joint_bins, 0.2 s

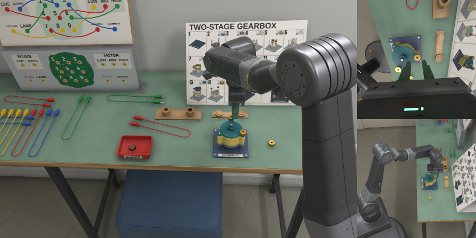R joints -8 35 76 0 69 121, 592 13 116, 0 0 -100, 92 -39 0, 30. Torso joints 405. Base. Camera -88 352 861, 68 -15 -71, -29 -95 -8

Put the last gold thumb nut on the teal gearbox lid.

137 120 142 128 123 37 69 128 128 128 128
